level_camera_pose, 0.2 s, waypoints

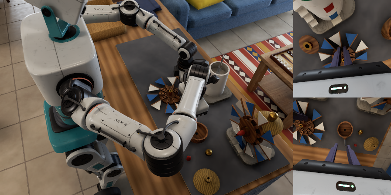R 156 790 490, 0 100 0, 38 0 -92, 38. L 161 897 727, 0 100 0, 3 0 -100, 11. Base. Camera 1770, -1 79 61, 100 1 0
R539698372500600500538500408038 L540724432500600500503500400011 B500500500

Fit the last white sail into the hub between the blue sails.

R539697372 L541724432500600500503500400000
